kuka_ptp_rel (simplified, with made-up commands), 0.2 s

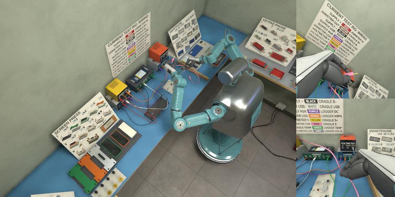R joints 133 26 -84 120 -115 80 -48, 551 25 185, 21 61 -77, 94 -33 -1, 0, tips 16 42 125, 17 51 126, 6 45 63. L joints 118 63 -57 115 -105 50 -63, 605 169 362, 34 -93 -16, -93 -35 4, 0, tips 10 -34 124, 16 -55 126, 6 -44 64. Torso joints 91. Base. Camera 76 1067 1474, 35 -40 -85, -77 -64 -1

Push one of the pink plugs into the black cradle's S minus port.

R: PTP_REL {A1 -0.81, A2 1.96, A3 -0.33, A4 0.36, A5 -0.87, A6 -0.52, A7 -0.13}
L: PTP_REL {A1 1.40, A2 -2.82, A3 -2.56, A4 0.95, A5 -6.85, A6 6.89, A7 2.85}
L: GRIP(0.3)
L: SET_thumb({thumb_x -0.4, thumb_y -1.6, thumb_z -0.8})
